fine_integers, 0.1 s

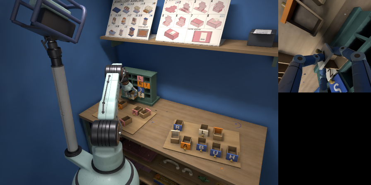R 633 360 106, 35 1 -94, 94 2 35, 35, tips 0 -9 142, 31 12 145, -31 12 146. Base. Camera -458 -532 871, 71 52 -47, 56 -82 -6
63301,35967,10616,20117,20497,3698,3475,0,-947,14181,3096,1194,14543,-3115,1227,14553,0,0,0

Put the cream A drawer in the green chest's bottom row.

64960,36022,10586,20090,20464,3748,1976,0,-608,13970,902,772,13840,-926,730,13845,-1,-12,0
